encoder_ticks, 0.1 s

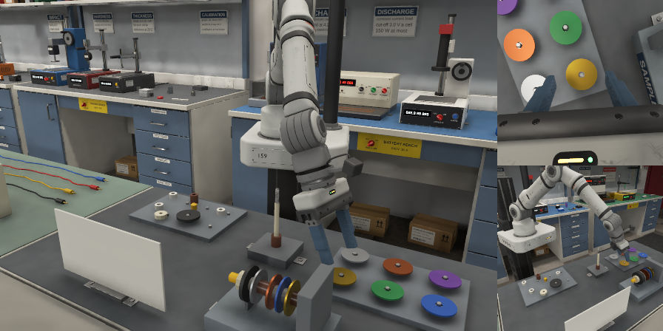R joints -13 50 83 32 35 109, 718 221 77, 20 36 -91, 86 -50 0, 69. Torso joints 504. Base. Camera 1400 226 466, -92 -23 -32, -25 97 0
1900,2615,2987,2410,2444,3288,69,504,0,0,2048

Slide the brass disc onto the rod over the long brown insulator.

1894,2641,2972,2422,2429,3280,69,504,0,0,2048
